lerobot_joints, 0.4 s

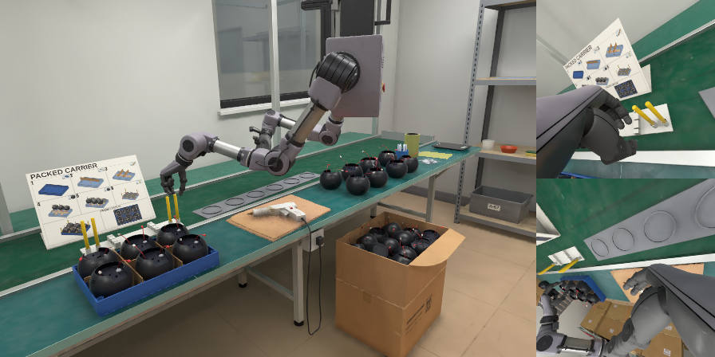R joints 16 25 95 90 -99 107, 477 -184 247, -6 98 18, 0 18 -98, 88, tips 15 -5 124, 25 98 125, 5 98 126, -15 98 122, -38 95 107. L joints 29 -5 78 -4 -69 -4, 646 235 167, 2 4 -100, -100 7 -1, 26, tips 15 -28 123, 22 -68 125, 5 -69 125, -11 -40 66, -27 -38 59. Torso joints 540. Base. Camera -123 1345 605, 32 -90 -29, -95 -32 -4
{"right_j1.pos": 15.6, "right_j2.pos": 24.8, "right_j3.pos": 94.7, "right_j4.pos": 90.3, "right_j5.pos": -99.5, "right_j6.pos": 106.7, "right_grip.pos": 92, "right_thumb_x.pos": 14.7, "right_thumb_y.pos": -4.7, "right_thumb_z.pos": 124.5, "right_index_x.pos": 25.2, "right_index_y.pos": 98.3, "right_index_z.pos": 125.3, "right_middle_x.pos": 5.0, "right_middle_y.pos": 98.3, "right_middle_z.pos": 125.6, "right_ring_x.pos": -15.4, "right_ring_y.pos": 98.2, "right_ring_z.pos": 121.8, "right_little_x.pos": -38.1, "right_little_y.pos": 94.8, "right_little_z.pos": 106.8, "left_j1.pos": 29.5, "left_j2.pos": -4.6, "left_j3.pos": 77.6, "left_j4.pos": -4.2, "left_j5.pos": -69.3, "left_j6.pos": -3.8, "left_grip.pos": 27, "left_thumb_x.pos": 15.0, "left_thumb_y.pos": -27.7, "left_thumb_z.pos": 123.5, "left_index_x.pos": 22.3, "left_index_y.pos": -67.8, "left_index_z.pos": 125.2, "left_middle_x.pos": 5.0, "left_middle_y.pos": -68.6, "left_middle_z.pos": 124.7, "left_ring_x.pos": -11.3, "left_ring_y.pos": -40.0, "left_ring_z.pos": 65.6, "left_little_x.pos": -27.1, "left_little_y.pos": -37.7, "left_little_z.pos": 58.8, "t1.pos": 539.9, "forward.pos": 0.0, "left.pos": 0.0, "turn_left.pos": 0.0}

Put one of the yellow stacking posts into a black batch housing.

{"right_j1.pos": 15.4, "right_j2.pos": 24.7, "right_j3.pos": 94.9, "right_j4.pos": 90.3, "right_j5.pos": -99.5, "right_j6.pos": 106.8, "right_grip.pos": 92, "right_thumb_x.pos": 14.8, "right_thumb_y.pos": -4.9, "right_thumb_z.pos": 124.4, "right_index_x.pos": 25.5, "right_index_y.pos": 98.3, "right_index_z.pos": 125.4, "right_middle_x.pos": 5.0, "right_middle_y.pos": 98.5, "right_middle_z.pos": 125.6, "right_ring_x.pos": -15.1, "right_ring_y.pos": 98.4, "right_ring_z.pos": 121.8, "right_little_x.pos": -38.4, "right_little_y.pos": 96.2, "right_little_z.pos": 105.9, "left_j1.pos": 38.9, "left_j2.pos": -8.0, "left_j3.pos": 60.9, "left_j4.pos": -2.6, "left_j5.pos": -63.1, "left_j6.pos": -6.2, "left_grip.pos": 28, "left_thumb_x.pos": 14.8, "left_thumb_y.pos": -25.0, "left_thumb_z.pos": 123.9, "left_index_x.pos": 22.2, "left_index_y.pos": -68.2, "left_index_z.pos": 125.1, "left_middle_x.pos": 5.0, "left_middle_y.pos": -67.8, "left_middle_z.pos": 124.9, "left_ring_x.pos": -11.3, "left_ring_y.pos": -39.5, "left_ring_z.pos": 66.0, "left_little_x.pos": -27.0, "left_little_y.pos": -37.2, "left_little_z.pos": 60.2, "t1.pos": 539.8, "forward.pos": 0.0, "left.pos": 0.0, "turn_left.pos": 0.0}
